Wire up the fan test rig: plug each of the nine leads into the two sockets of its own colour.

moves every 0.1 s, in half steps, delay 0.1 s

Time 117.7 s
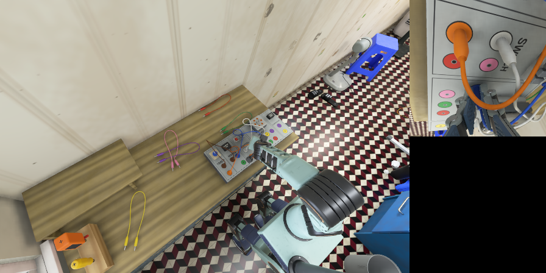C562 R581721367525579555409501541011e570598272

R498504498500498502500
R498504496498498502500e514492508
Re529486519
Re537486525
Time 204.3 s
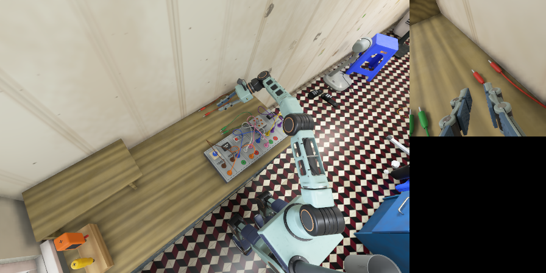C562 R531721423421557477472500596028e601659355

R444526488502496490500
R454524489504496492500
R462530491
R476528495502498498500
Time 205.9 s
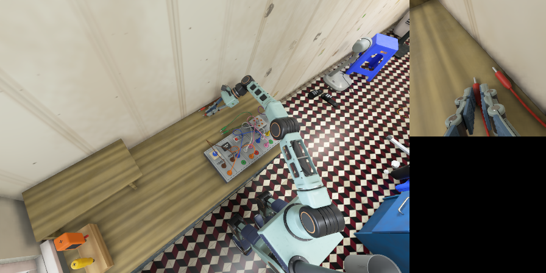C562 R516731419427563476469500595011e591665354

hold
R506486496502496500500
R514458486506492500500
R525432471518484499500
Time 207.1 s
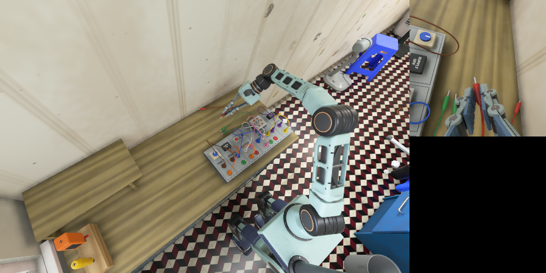C562 R537695394438576479426452547011e604615331

R552426439542456501500
R554428438542456501500
R556428438542456501500
R560430436542454501500
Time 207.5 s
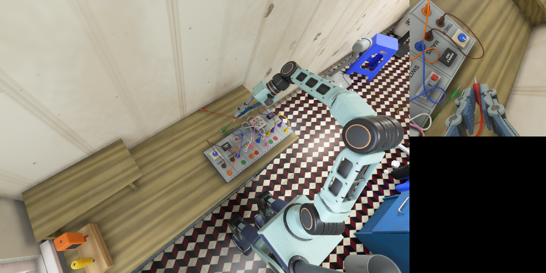C562 R550679381442581487419442503011e610598311

R564434436542456501500
R566448440540458503500
R564470444536460501500
R563504450536462501500
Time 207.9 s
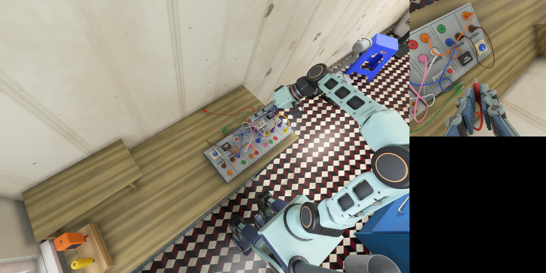C562 R562667368444582495424446464011e613589287

R555538456534464501500
R549566463536462501500
R547586467542458501500
R543596467544456503500
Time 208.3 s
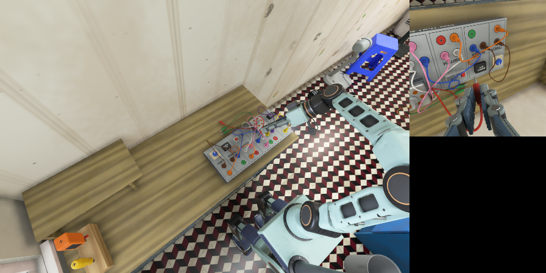C562 R576677358442582503443462427011e612587274

R541600469546456501500
R533600475542460501500
R520600483534466499500
R506588494522478497500
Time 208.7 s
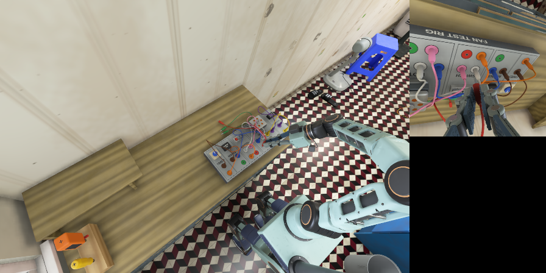C562 R584699352438578511469489406011e614588276

R490568500510488498500
R484540502504496498500
R490516502
hold
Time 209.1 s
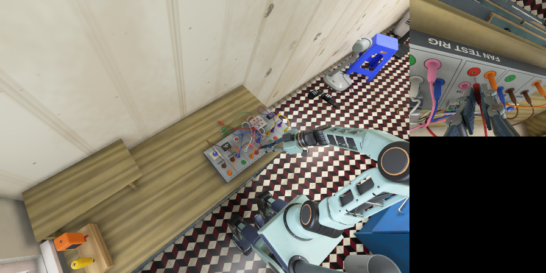C562 R582712351438577512476496403011e617590287

hold
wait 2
R500498502
hold
hold
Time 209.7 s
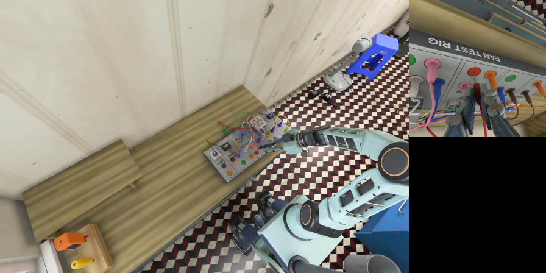C562 R582711352438577512476496403011e617589287

hold
R500502500
R498508498
R498510496
R498510498
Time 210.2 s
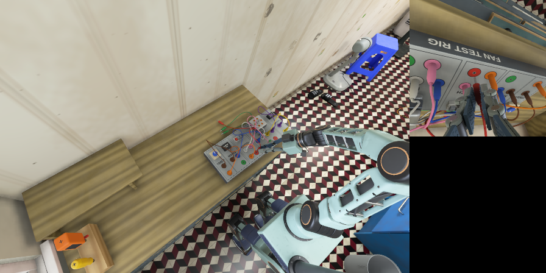C562 R582712351438577512476496403011e617590288

R498510500
R500512500
R500510500
R500508500
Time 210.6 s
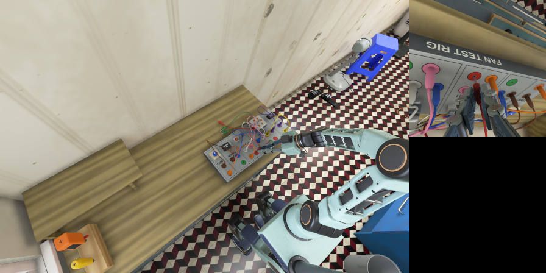C562 R582715351438577512476496403011e617590290

R500506500
R500506500
hold
hold
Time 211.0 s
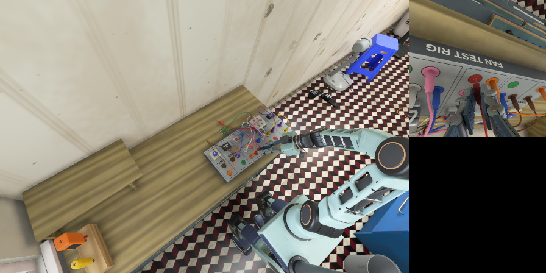C562 R582716351438577512476496403011e618591291

hold
R500502500
R500506500
R500510500
R500512500
R500512500
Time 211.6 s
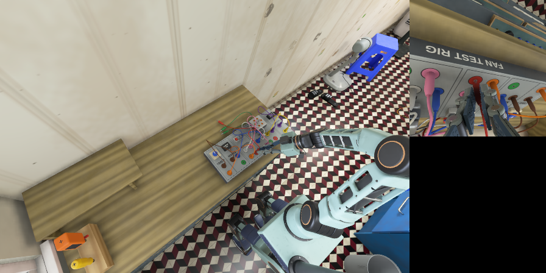C562 R582717351438577512476496403011e618591292

R500512500
R502514500
R502514500
R502514500
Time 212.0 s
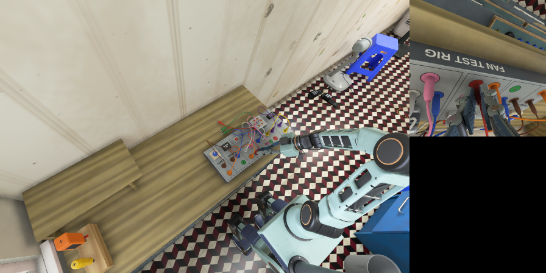C562 R582719351437577512476496403011e619592294

R502518500
R502522500
R500502502500500500500
R500498502498500496500
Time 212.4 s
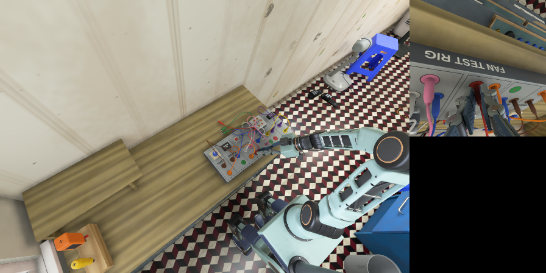C562 R582719351436576513477497403011e620592296

hold
hold
hold
hold
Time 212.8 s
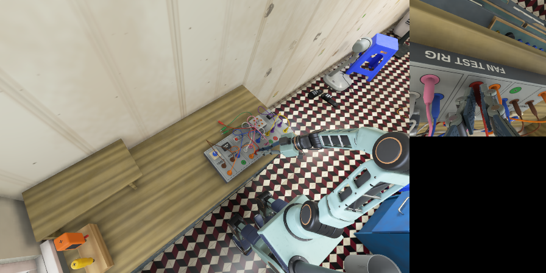C562 R582719351437577512477496403011e619592295

R500500500502500500510
R502500500500500500509
hold
R500500500
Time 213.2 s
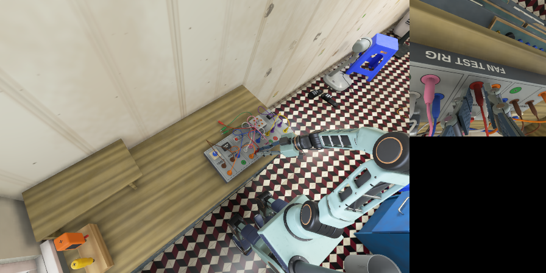C562 R582719351437577512477496403020e619592295

hold
R510478498
R524446495
R522420503498504498500
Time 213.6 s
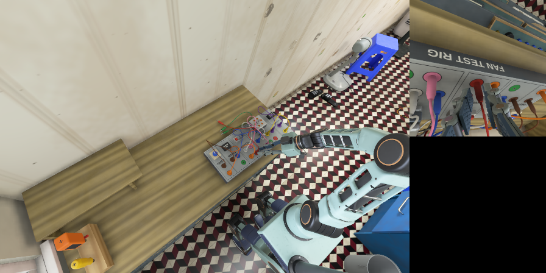C562 R584716351437577512477496403020e619591293

R504408516494508498500
R489416524484520494500
R481434525470534489500
R477448523464546483500
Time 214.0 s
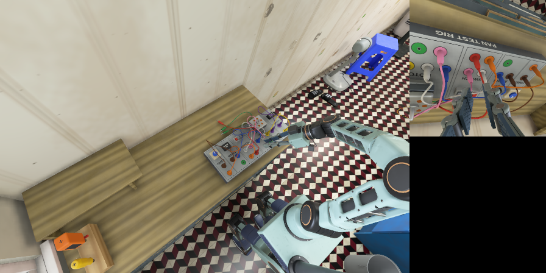C562 R585699354441579513469492405020e614588278

R477460519465550479500
R478464517467552477500
R480466517471552475500
R481470519475554473500
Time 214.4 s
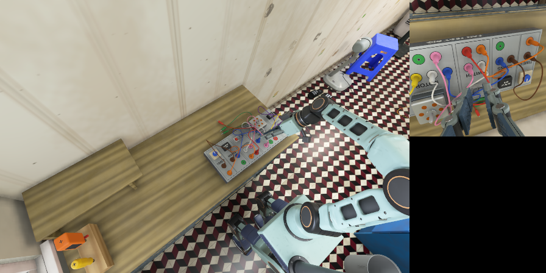C562 R579689358461592508432477431020e612587273

R479470519477556473500
R477472521481558473500
R475474523483560474500
R473476525487562480500
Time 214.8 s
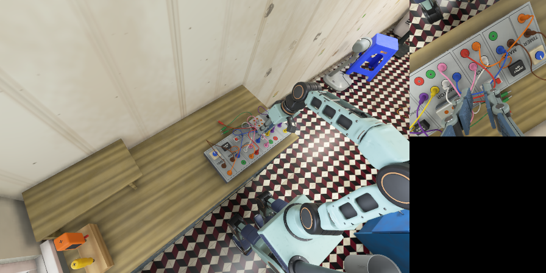C562 R575683362481598505408484463020e610588277

R473480527492564488500
R473486527494564494500
R473490529496566500500
R473500529498566504500
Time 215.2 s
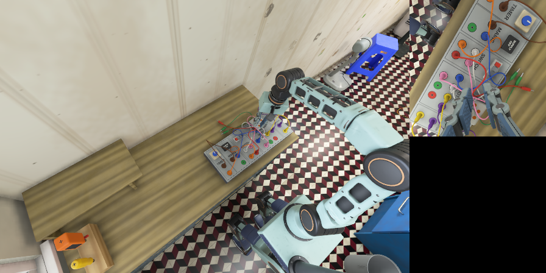C562 R568678368494600502401494516020e608590287

R473506529498566504500
R475514527500564508500
R479520525504562514500
R483524518509560522500
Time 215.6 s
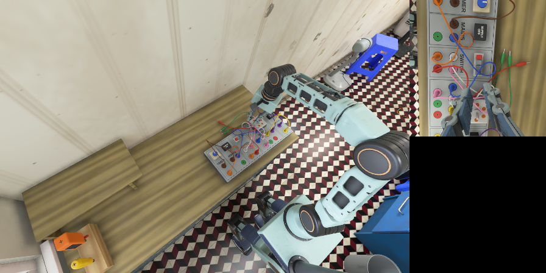C562 R562680375491600504421491561020e605591293

R483526518509560526500
R486528516507558528500
R486528514507556532500
R488530512505554534500
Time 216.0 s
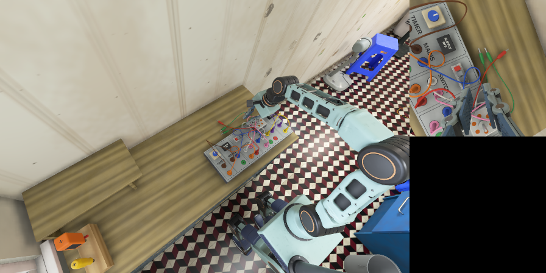C562 R559686378477596516459475588020e606590290

R488530512503552536500
R488532512501552540500
R488534510497552540500
R488534510495548540500
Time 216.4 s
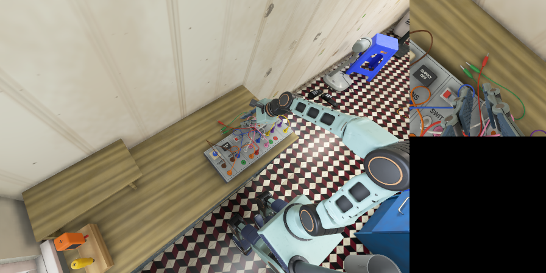C562 R556693381460587530506470595020e608589287

R488536512491546542500
R488540514487546542500e519508535
R485546518485546540500e525514551
R479558525485536532500e526524573
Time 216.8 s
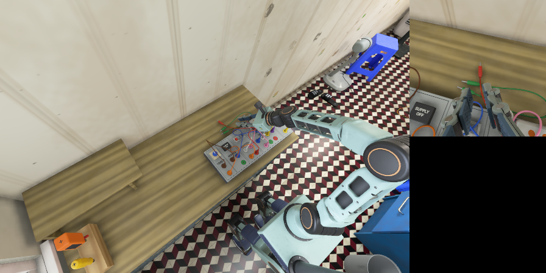C562 R554702384448575540547486587020e611591292

R471574531489524522500
R473572529494514512500
R479562521
R486538512
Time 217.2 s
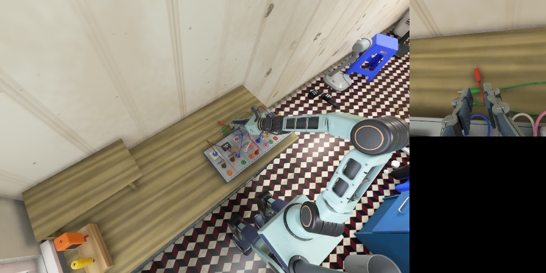C562 R548717390445571544562501578020e615598309

R494514504
R498500500
hold
hold
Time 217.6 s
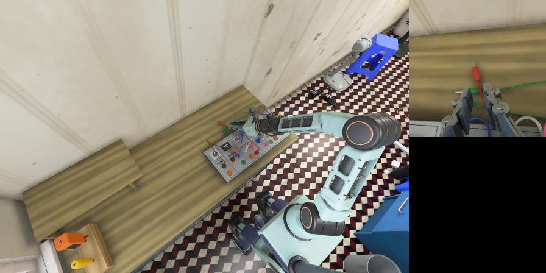C562 R547721391445571544562500578020e613600314

R488508510
R473518523
R461528529500498500500
R461528529
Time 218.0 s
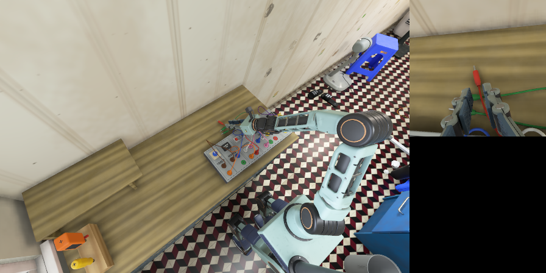C562 R543723394444571544562500578020e611602317

R467528527500498500500
R473528521
R482526515
R488520508
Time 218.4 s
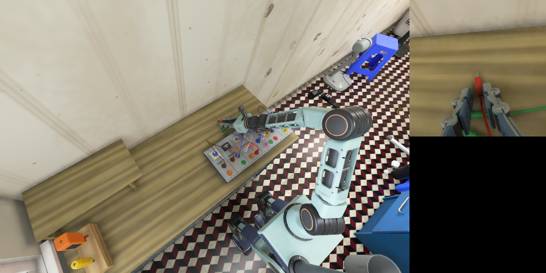C562 R536730399444571543561501579020e607609325

R496510504
hold
R498508502
hold
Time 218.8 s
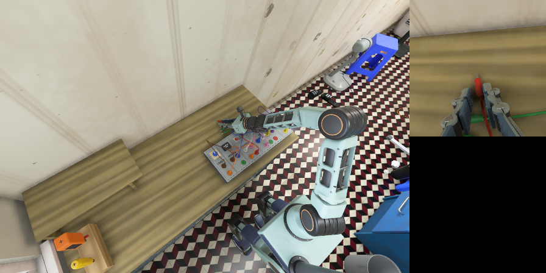C562 R535731400444570543561501579020e605610327

R498508502500500500480
hold
hold
hold
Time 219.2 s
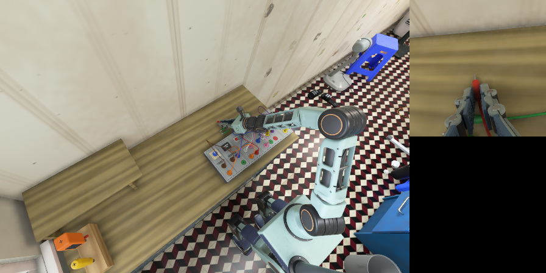C562 R535731400443570543561501579012e605611327

hold
hold
R504504502
R510484500504496494500
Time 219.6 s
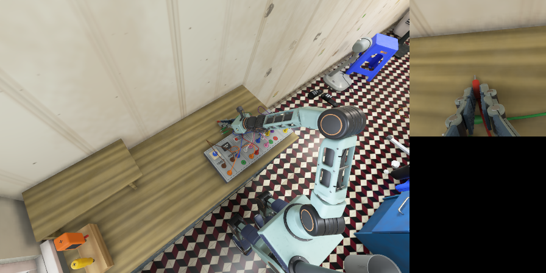C562 R535731400443570543561501579011e605611327

R520454493510488490500
R528432487518476485500
R540430485527462479500
R544438483533456475500
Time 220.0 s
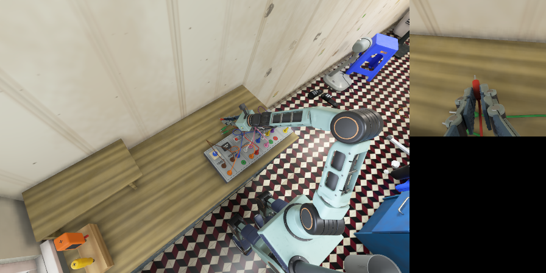C562 R540720398444571543549486586011e609605321

R541442481533454473500
R544442483533454473500
R546442483533454473500
R546444483533454473500
